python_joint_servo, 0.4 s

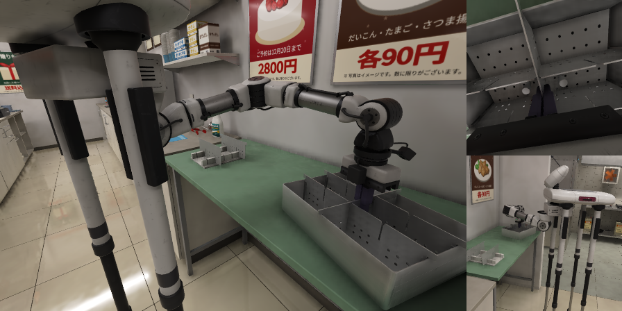R joints 24 103 97 93 -102 -82 -77, 426 -516 73, 0 -1 -100, -63 -78 0, 2. Torso joints 631. Base. Camera -109 -502 376, 79 52 -33, 54 -84 -4
arm.servo_j([0.422, 1.791, 1.694, 1.618, -1.780, -1.436, -1.337])
arm.gripper.move(0.002)
torso.move(0.631)
base.move(0.000, 0.000, 0.000)

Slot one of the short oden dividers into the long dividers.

arm.servo_j([0.422, 1.790, 1.695, 1.619, -1.778, -1.434, -1.338])
arm.gripper.move(0.030)
